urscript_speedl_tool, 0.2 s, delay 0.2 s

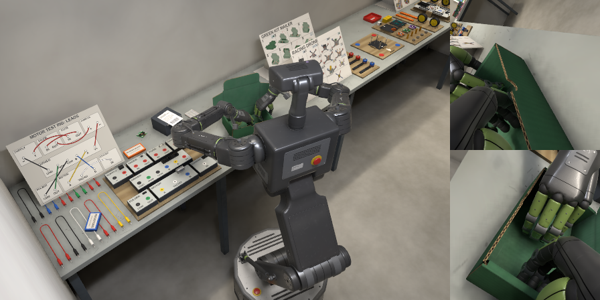R 171 1333 1622, 9 100 3, -93 10 -36, 21, tips 15 29 123, 21 64 124, 4 66 124, -12 65 122, -27 66 109. L 49 1345 1551, -7 97 24, -94 2 -35, 56, tips 13 -13 124, 20 -85 125, 4 -84 125, -13 -86 122, -26 -84 110. Base. Camera 2212, -2 69 72, 100 3 0

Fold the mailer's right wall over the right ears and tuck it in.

speedl(in_tool([-0.002, -0.006, -0.001, -0.44, 0.00, 0.01]), a=5) # right
rq_move(247) # right
set_thumb([0.000, 0.000, 0.000]) # right
set_index([0.000, 0.000, 0.000]) # right
set_middle([0.000, 0.000, 0.000]) # right
set_ring([0.000, 0.000, 0.000]) # right
set_little([0.000, 0.000, 0.000]) # right
speedl(in_tool([0.000, 0.000, 0.000, 0.00, 0.00, 0.00]), a=5) # left
rq_move(97) # left
set_thumb([0.000, 0.000, 0.000]) # left
set_index([0.000, 0.000, 0.000]) # left
set_middle([0.000, 0.000, 0.000]) # left
set_ring([0.000, 0.000, 0.000]) # left
set_little([0.000, 0.000, 0.000]) # left
set_base([0.000, 0.000, 0.00])
